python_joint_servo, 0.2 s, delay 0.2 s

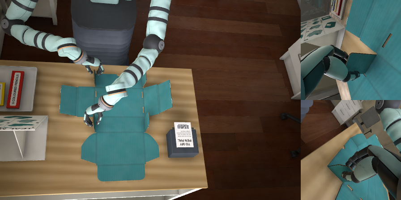R joints 38 38 -38 119 87 -81 -8, 404 -46 62, 14 8 -99, 0 100 8, 15, tips 13 25 104, 18 53 105, 4 53 105. L joints 67 8 -34 53 70 -68 -46, 646 -46 50, 45 8 -89, 0 100 9, 13, tips 13 -26 105, 18 -53 105, 3 -51 105. Torso joints 207. Base. Camera 1066 -64 1221, -40 21 -89, 7 98 19
right.servo_j([0.670, 0.666, -0.664, 2.070, 1.518, -1.420, -0.131])
right.gripper.move(0.015)
right.move_thumb(0.013, 0.025, 0.104)
right.move_index(0.018, 0.053, 0.105)
right.move_middle(0.004, 0.053, 0.105)
left.servo_j([1.176, 0.144, -0.586, 0.925, 1.216, -1.181, -0.798])
left.gripper.move(0.013)
left.move_thumb(0.013, -0.026, 0.105)
left.move_index(0.018, -0.053, 0.105)
left.move_middle(0.003, -0.051, 0.105)
torso.move(0.207)
base.move(0.000, 0.000, 0.000)

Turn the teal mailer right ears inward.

right.servo_j([0.658, 0.662, -0.668, 2.062, 1.505, -1.409, -0.148])
right.gripper.move(0.004)
right.move_thumb(0.012, 0.031, 0.104)
right.move_index(0.018, 0.047, 0.105)
right.move_middle(0.004, 0.046, 0.105)
left.servo_j([1.172, 0.137, -0.587, 0.906, 1.210, -1.163, -0.816])
left.gripper.move(0.000)
left.move_thumb(0.013, -0.035, 0.105)
left.move_index(0.018, -0.045, 0.105)
left.move_middle(0.003, -0.042, 0.106)
